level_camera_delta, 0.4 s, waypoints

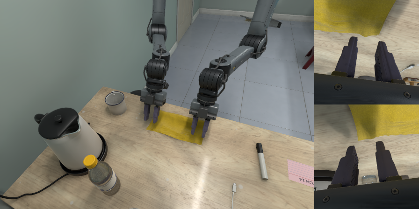R -66 566 436, -18 87 -46, 93 0 -37, 30. L 121 567 360, -19 87 -45, 93 0 -38, 30. Base. Camera 1418, -5 74 67, 100 7 0

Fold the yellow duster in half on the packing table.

R511443556502500499500 L531443549503500499500 B500500500
